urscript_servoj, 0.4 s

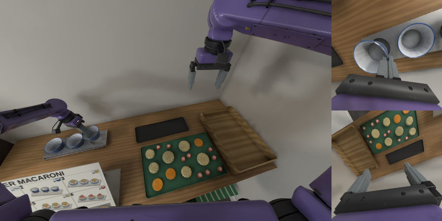R joints 152 30 51 92 -4 -112 79, 467 -160 1278, 0 0 -100, 0 100 0, 94. L joints 123 56 18 75 -24 -71 -7, 501 487 923, -5 -18 -98, 29 94 -19, 5. Torso joints 817. Base. Head -2 49. Camera 128 -3 1530, 65 -3 -76, -4 -100 0
servoj([2.6540, 0.5306, 0.8820, 1.5976, -0.0683, -1.9475, 1.3797]) # right
rq_move(0) # right
servoj([2.1457, 0.9766, 0.3082, 1.3063, -0.4268, -1.2351, -0.1287]) # left
rq_move(241) # left
set_torso([0.817])
set_base([0.000, 0.000, 0.0000])
set_head([-0.0392, 0.8596])

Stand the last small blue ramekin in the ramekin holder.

servoj([2.0901, 0.9691, 0.3230, 1.2881, -0.4226, -1.1984, -0.1563]) # left
rq_move(255) # left
set_base([0.000, 0.000, 0.0001])
